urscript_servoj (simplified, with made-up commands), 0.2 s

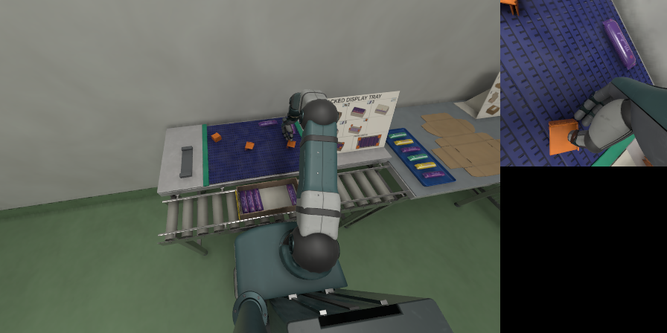R joints 13 58 66 51 -34, 654 -143 900, -49 -23 -84, 80 27 -53, 18, tips 15 30 124, 22 63 125, 4 63 125. Torso joints 670. Base. Head -7 56. Camera 12 164 1610, 56 -7 -83, -12 -99 0
servoj([0.2268, 1.0114, 1.1436, 0.8895, -0.5854])
rq_move(208)
set_thumb([0.015, 0.030, 0.124])
set_index([0.022, 0.063, 0.125])
set_middle([0.004, 0.063, 0.125])
set_torso([0.670])
set_base([0.000, 0.000, 0.0000])
set_head([-0.1209, 0.9759])

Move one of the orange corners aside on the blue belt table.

servoj([0.2270, 1.0256, 1.1490, 0.8618, -0.5855])
set_base([0.000, 0.000, -0.0002])
